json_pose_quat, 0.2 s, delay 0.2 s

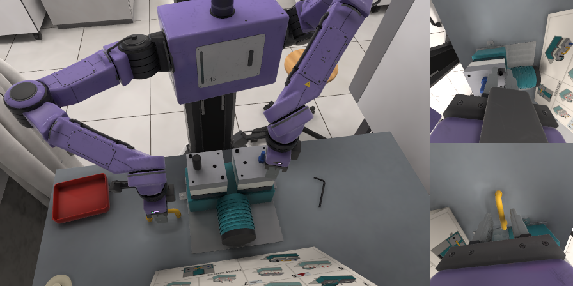R 427 -291 60, 0 0 -100, -99 17 0, 39. L 452 0 168, 0 0 -100, 89 -46 0, 19. Base. Camera 770 -243 807, -56 17 -81, 30 95 -1
{"right": {"position": [0.427, -0.291, 0.060], "rotation": [0.001, -0.645, 0.764, -0.002], "gripper": 0.039}, "left": {"position": [0.452, 0.000, 0.168], "rotation": [0.001, 0.855, 0.519, -0.001], "gripper": 0.019}, "base": [0.000, 0.000, 0.000]}

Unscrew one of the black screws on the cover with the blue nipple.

{"left": {"rotation": [0.000, 0.998, 0.055, -0.001]}}
